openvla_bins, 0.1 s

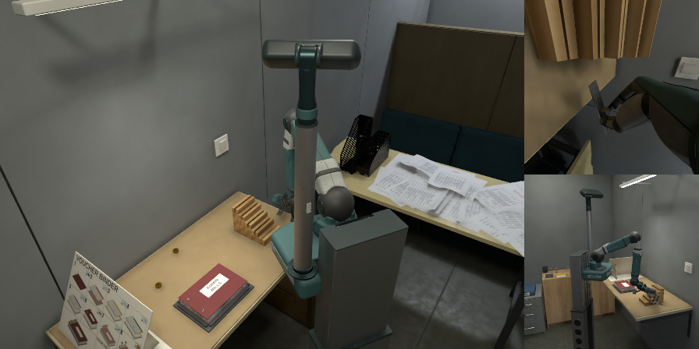R 107 135 1801, 35 18 92, -90 -20 39, 2, tips 16 34 124, 16 59 125, 7 44 66. Base. Camera 1188, -4 -84 -54

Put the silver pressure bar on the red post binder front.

114 109 124 128 124 125 0 128 128 127 128 127 127 128 128 128 128 128 128
